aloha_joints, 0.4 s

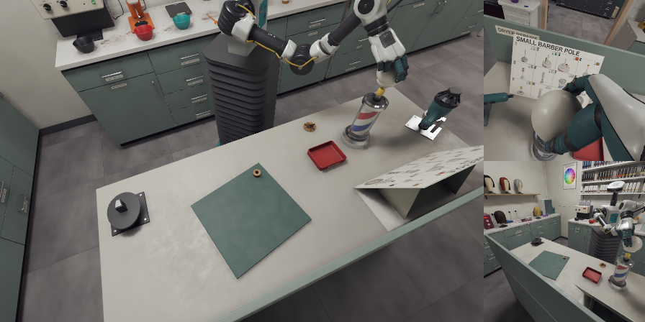R joints 64 -6 86 -21 -106 49, 635 -220 365, 32 27 -91, 64 -77 0, 80, tips 15 0 125, 24 96 126, 6 94 126, -10 43 56, -22 42 51. Torso joints 370. Base. Camera 503 -1049 841, -28 50 -82, 90 44 -4
[1.116, -0.109, 1.498, -0.369, -1.856, 0.856, 0.84, 0.015, 0.000, 0.125, 0.024, 0.096, 0.126, 0.006, 0.094, 0.126, -0.010, 0.043, 0.056, -0.022, 0.042, 0.051, 0.370, 0.000, 0.000, 0.000]

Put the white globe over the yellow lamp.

[1.072, -0.109, 1.525, -0.344, -1.833, 0.840, 0.68, 0.015, 0.013, 0.126, 0.024, 0.088, 0.127, 0.006, 0.087, 0.126, -0.010, 0.042, 0.056, -0.022, 0.042, 0.051, 0.370, 0.000, 0.000, 0.000]
